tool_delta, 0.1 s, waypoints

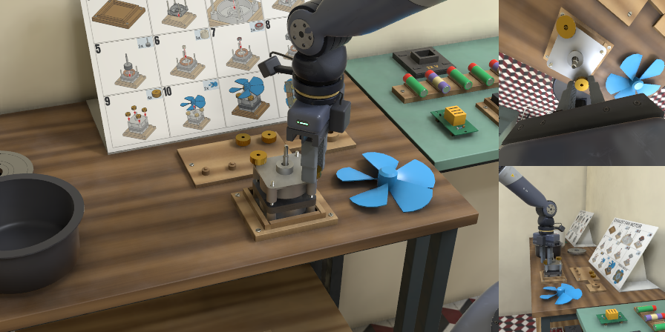R 102 676 995, 1 100 0, 39 0 92, 26. Base. Camera 772, 1 56 83, 100 -1 0

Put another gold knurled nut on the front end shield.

R500500501500500466505 B499500500
